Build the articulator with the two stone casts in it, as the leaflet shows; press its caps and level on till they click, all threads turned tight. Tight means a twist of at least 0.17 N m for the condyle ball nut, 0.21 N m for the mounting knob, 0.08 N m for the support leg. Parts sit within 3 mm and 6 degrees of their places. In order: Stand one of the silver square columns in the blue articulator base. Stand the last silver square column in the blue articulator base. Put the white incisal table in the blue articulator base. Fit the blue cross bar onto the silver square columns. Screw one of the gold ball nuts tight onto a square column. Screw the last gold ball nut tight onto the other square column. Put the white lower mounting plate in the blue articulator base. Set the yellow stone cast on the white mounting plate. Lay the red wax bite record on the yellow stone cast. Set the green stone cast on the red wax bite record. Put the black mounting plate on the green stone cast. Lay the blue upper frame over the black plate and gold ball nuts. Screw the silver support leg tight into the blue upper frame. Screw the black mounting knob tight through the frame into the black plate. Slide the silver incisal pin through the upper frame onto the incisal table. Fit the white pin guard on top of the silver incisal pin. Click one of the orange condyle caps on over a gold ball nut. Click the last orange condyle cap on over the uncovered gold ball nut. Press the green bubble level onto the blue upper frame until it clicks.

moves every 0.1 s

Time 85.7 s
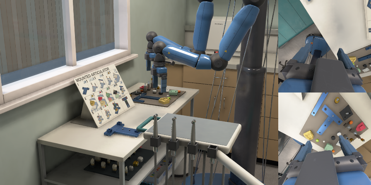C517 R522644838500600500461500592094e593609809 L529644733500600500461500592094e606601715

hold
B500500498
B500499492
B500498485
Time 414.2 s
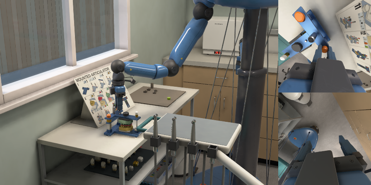C517 R695666913500600500582500557094e681631838 L474665713500600500466500594021e546616747

L500505500
L500505499
L500503500
L500501500
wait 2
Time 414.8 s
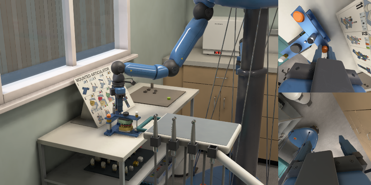C517 R695666913500600500582500557094e681631838 L474666713500600500466500594021e546616747

L500503500
L500506500
L500508500
L500509500
L500509500
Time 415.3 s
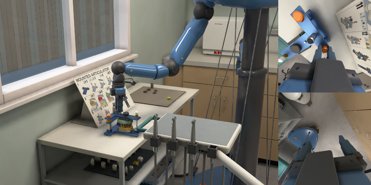C517 R695667913500600500582500557094e682631838 L474666713499600500466500594021e546616747

hold
L500506500
L500503500
L500501500
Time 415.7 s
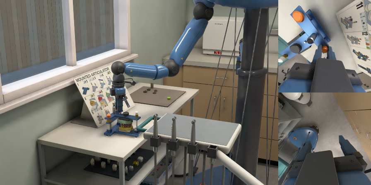C517 R695667913500600500582500557094e681631838 L474666713500600500466500594021e546616747

hold
L500500500
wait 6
L499501500500500500515
hold
hold
hold
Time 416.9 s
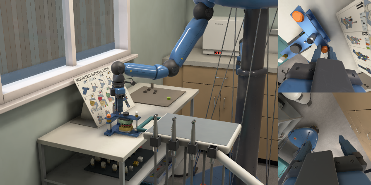C517 R695666913500600500582500557094e681631838 L474667713500600500466500594034e546616747

L500500500
hold
L501495500
L500487500
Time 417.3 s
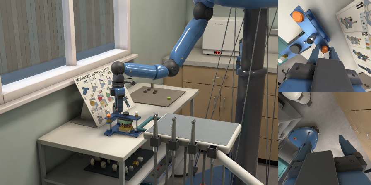C517 R695666913500600500582500557094e681631838 L474666713500600500466500594036e546616747

L505483507500503500500
L514484521500508499500
L521491533500512499503
L526499540500515500500
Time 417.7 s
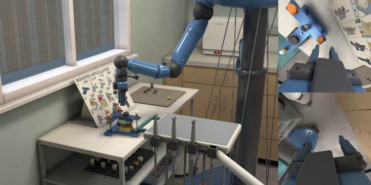C517 R695666913500600500582500557094e681631838 L479660721500600500476500597036e551620751

L529505543501517500500
L529508544501517500500
L529509543500517499500
L529510543500517499500
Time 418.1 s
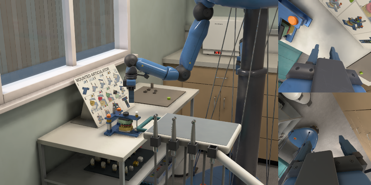C517 R695666913500600500582500557094e681631838 L492662741500600499502501600039e565627761

L528509543501517500500
L528509543501517500500
L529509543500516499500
L529508543500516499500
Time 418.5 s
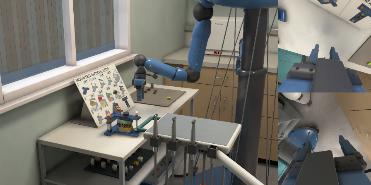C517 R695666913500600500582500557094e681631838 L504667760500600499528501596039e581631767

L528508543501517500500
L528509543501517500500
L528509543501517500500
L528508543501516500500
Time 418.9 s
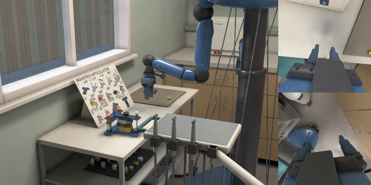C517 R695666913500600500582500557094e681631838 L517670779500600499552501585039e594631768

L528508543501516499500
L528509543501517499500
L527509543501517500500
L528509543501516500500
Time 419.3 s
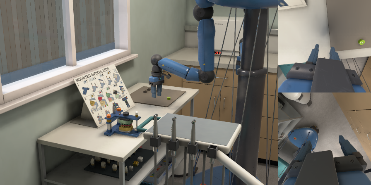C517 R695666913500600500582500557094e681631838 L530674798500600499572500569039e600631764

L528508543501516500500
L528508543501517499500
L527509542501516499500
L525510540501515500500
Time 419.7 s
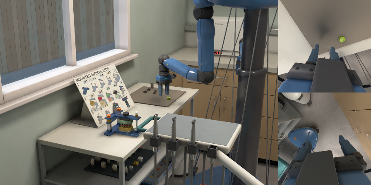C517 R695666913500600500582500557094e681631838 L542678817500600499587500549039e598631762

L521509534501513500500
L516509526501510499500
L510508517501506499500
L505506510500503499500
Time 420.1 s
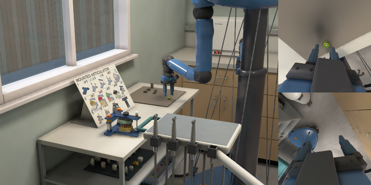C517 R695666913500600500582500557094e681631838 L550682829500600500594500534039e595631763

L502504505
L501503501501500500500
hold
L500500500
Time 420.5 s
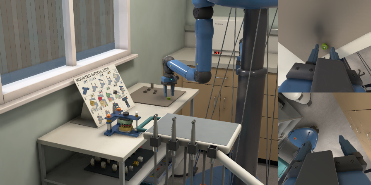C517 R695666913500600500582500557094e681631838 L551683830500600500594500533039e595631764

hold
hold
L500507500
L500513499
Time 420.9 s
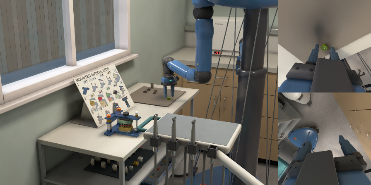C517 R695666913500600500582500557094e681631838 L551685830500600500594500534039e595631764

L500512499
L500509500
L500505500
hold
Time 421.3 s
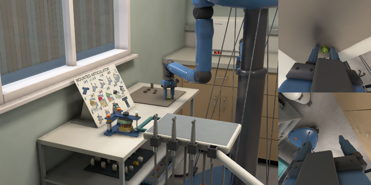C517 R695666913500600500582500557094e681631838 L551689830500600500594500534039e595631763

L500500500
L500500500500500500461
hold
hold
hold
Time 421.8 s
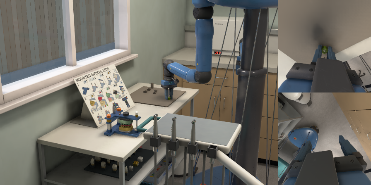C517 R695666913500600500582500557094e681631838 L551689830500600500594500534022e595631763

hold
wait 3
L500491500
L498483497500499500500
L489480485500497500500
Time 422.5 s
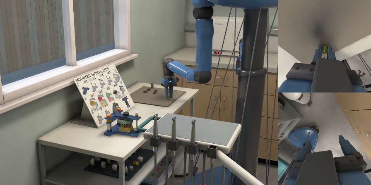C517 R695666913500600500582500557094e681631838 L550685829500600500594500534021e595631763

L479480472499494500500
L473484463499492500500
L470489458499491500500
L468491456499490500500
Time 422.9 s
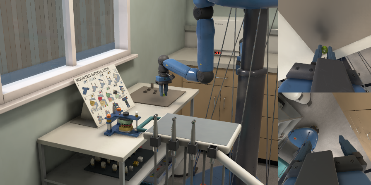C517 R695666913500600500582500557094e681631838 L539678814501600500590499544021e598631762

L467492456499490501500
L467492457499490501500
L468492456499490501500
L469492455499490500500
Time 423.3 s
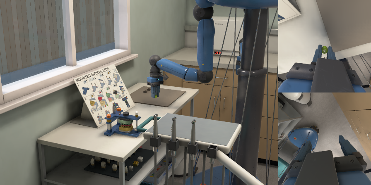C517 R695666913500600500582500557094e681631838 L525674795500600501582499558021e597631766

L469492454499490500500
L470492454499490500500
L471492454499489501500
L472491453499489501500
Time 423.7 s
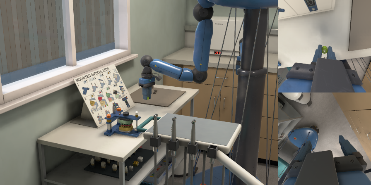C517 R695666913500600500582500557094e681631838 L511671775500600501571499570021e589631768

L473491453499489500500
L473491452499489500500
L474491452499489500500
L475491451499489500500
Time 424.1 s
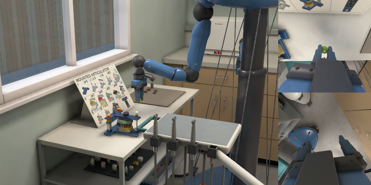C517 R695666913500600500582500557094e681631838 L500667754500600500559499581021e575630766

L475491451499489500500
L476490451499489500500
L478490450500489500500
L479490450500489501500
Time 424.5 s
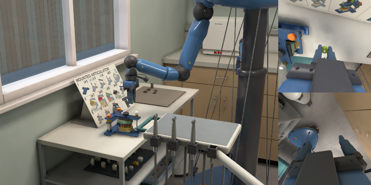C517 R695666913500600500582500557094e681631838 L490663735501600500546499589021e561626757

L479490450499489501500
L480490451499488500500
L481490452499488500500
L484491458499490500500
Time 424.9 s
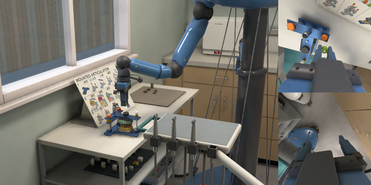C517 R695666913500600500582500557094e681631838 L480658710501600500527500596021e549618746

L487493465500492500500
L491495475500495501500
L494496484499497501500
L496497492499498500500
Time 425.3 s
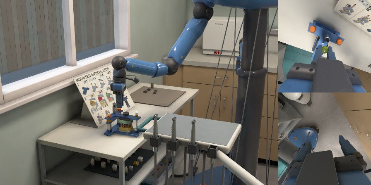C517 R695666913500600500582500557094e681631838 L476656698500600500519500598021e543612739

L499499497
L500500499
L500500499
hold
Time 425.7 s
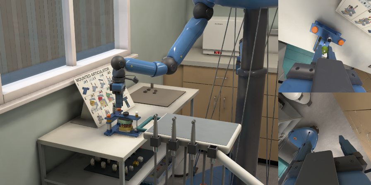C517 R695666913500600500582500557094e681631838 L475656697500600500518500598021e542611738

hold
L500504500
L500509501
L500512501
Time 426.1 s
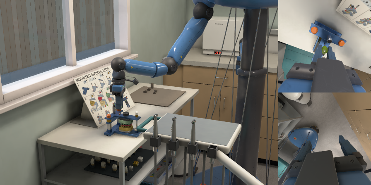C517 R695666913500600500582500557094e681631838 L475658697501600500518500598021e543611738

L500513500
L500511500
L500507500
L500505500
